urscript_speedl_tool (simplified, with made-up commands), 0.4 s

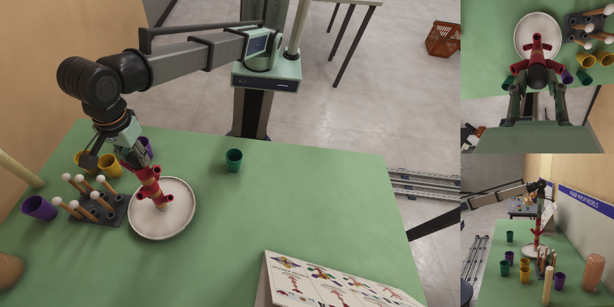R -227 475 318, 0 100 1, -97 0 25, 37. Base. Camera 815, 2 82 58, 100 -2 0

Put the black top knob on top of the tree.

speedl(in_tool([0.000, 0.000, 0.000, 0.00, 0.02, 0.01]), a=5)
rq_move(127)
set_base([0.000, 0.000, 0.000])
